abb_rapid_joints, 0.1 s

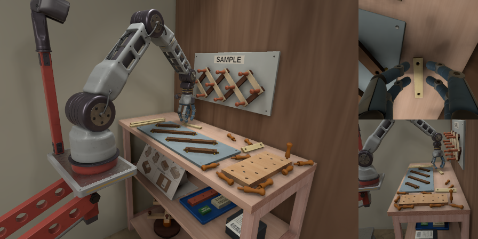R joints -8 36 95 0 47 2, 887 86 42, 2 0 -100, 99 11 2, 33, tips 18 -24 147, 18 25 147, -18 25 147, -18 -25 146. Torso joints 375. Base. Camera 18 -700 371, 69 67 -28, 70 -71 2
MoveAbsJ [-8.3,36.4,95.0,-0.1,47.2,1.8], vmax, fine, tool0;
g_MoveTo 32.9;
Set_thumb [18.5,-24.3,146.8];
Set_index [18.4,24.6,146.8];
Set_middle [-18.4,24.6,146.8];
Set_ring [-18.4,-24.7,146.5];
Set_torso [375.1];
Set_base [0.0,0.0,0.0];

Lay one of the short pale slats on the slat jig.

MoveAbsJ [-8.5,36.8,95.0,-0.1,46.8,2.0], vmax, fine, tool0;
g_MoveTo 33.0;
Set_thumb [18.4,-24.4,146.8];
Set_index [18.4,24.7,146.7];
Set_middle [-18.4,24.7,146.7];
Set_ring [-18.4,-24.9,146.8];
Set_base [-0.3,0.1,0.0];
